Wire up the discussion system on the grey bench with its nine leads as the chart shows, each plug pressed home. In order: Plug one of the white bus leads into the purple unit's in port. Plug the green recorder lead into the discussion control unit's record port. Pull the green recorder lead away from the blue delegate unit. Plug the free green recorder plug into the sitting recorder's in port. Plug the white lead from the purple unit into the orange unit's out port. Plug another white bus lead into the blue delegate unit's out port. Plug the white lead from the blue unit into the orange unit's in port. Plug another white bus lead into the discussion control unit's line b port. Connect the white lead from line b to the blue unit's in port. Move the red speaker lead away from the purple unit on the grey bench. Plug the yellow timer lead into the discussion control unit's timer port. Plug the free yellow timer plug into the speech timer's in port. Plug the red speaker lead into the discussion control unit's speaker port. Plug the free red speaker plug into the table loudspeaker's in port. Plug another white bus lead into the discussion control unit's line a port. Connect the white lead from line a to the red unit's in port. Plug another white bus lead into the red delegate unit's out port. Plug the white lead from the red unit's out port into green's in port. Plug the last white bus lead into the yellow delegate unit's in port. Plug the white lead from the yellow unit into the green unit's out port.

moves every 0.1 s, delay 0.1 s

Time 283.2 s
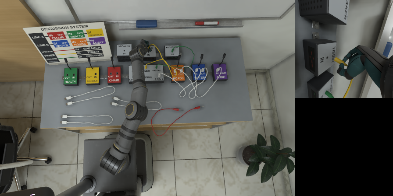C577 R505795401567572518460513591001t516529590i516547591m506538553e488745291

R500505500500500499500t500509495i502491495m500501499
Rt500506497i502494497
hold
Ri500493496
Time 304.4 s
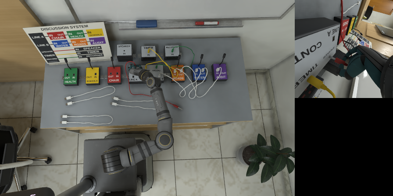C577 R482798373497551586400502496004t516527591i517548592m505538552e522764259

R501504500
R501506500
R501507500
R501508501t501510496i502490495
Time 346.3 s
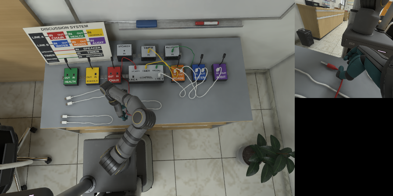C577 R473810299557582495490500400013t514522591i514557591m505537562e496733282

R500501500500500500500
hold
hold
hold
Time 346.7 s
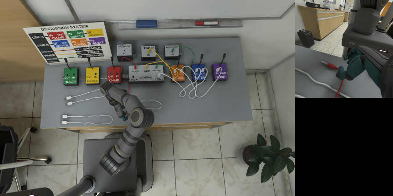C577 R474811299557582494491500400013t514522591i514557591m505537562e495733283

R505505500
R509512499
R515520498
R517523498
R516522498
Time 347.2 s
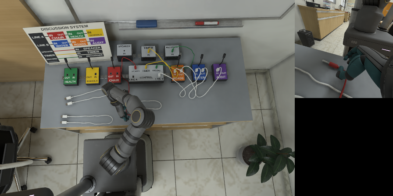C577 R476814299557582494491500400013t514522591i514557591m505537562e496734283

R512518498
R508512499501500500500
R505507500
hold
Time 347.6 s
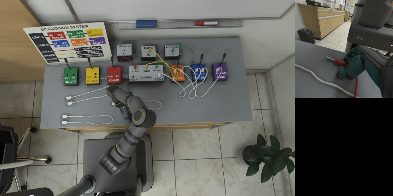C577 R481821298557582494491500400013t514522591i514557591m505537562e497737283

R501502500
Rt500499500
hold
hold
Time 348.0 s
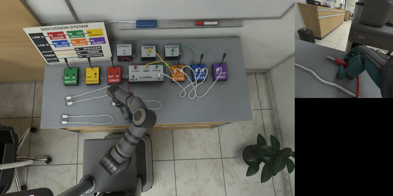C577 R481822298557582495491501400013t514522590i514557591m505537562e498737283

hold
Rt500499501i500501501
Rt500504501i500496501
hold
Rt500504500i500495500
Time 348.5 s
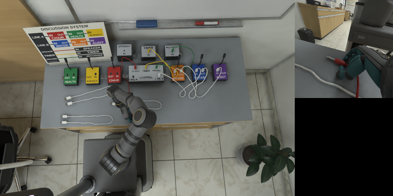C577 R481822298557582495491500400012t514522590i515557591m505537562e498737283

Rt500503500i501495500
Ri501495500
Rt499499500i500495500
Rt499497500i500495500
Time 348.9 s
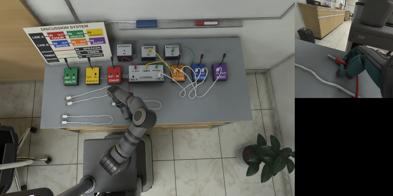C577 R481822298557582495491500400006t515525591i515551591m505537562e498737283

Rt500504498i501496498m500500499
Rt501512495i502491494m500500497
Rt502517492i503488491
Rm500500497
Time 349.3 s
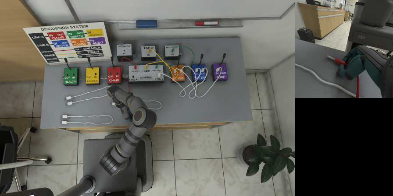C577 R481822298557582495491500400004t515526590i516547591m505537561e498737283

Rt501516492i503487492m500500497
Rt501512495i502489494
Rt501509497i502492496m500500497
Rt501511496i502490495
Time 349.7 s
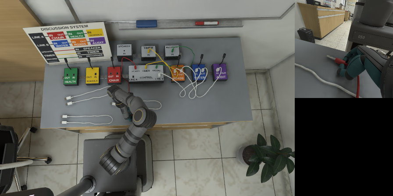C577 R481822298557582495491500400003t515527589i516548591m505537557e498737283

Rt500509496i500491495m500500498
Rt501511495i499489494m500500498
Rt501512494i499488493
Rt501514493i502487491m500501498
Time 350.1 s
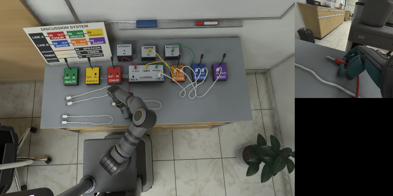C577 R481822298557582495491500400003t515527590i516548591m505537555e498737283

Rt501512494i500488492
Rt502514493i501487491
Rt502515492i502485490
hold
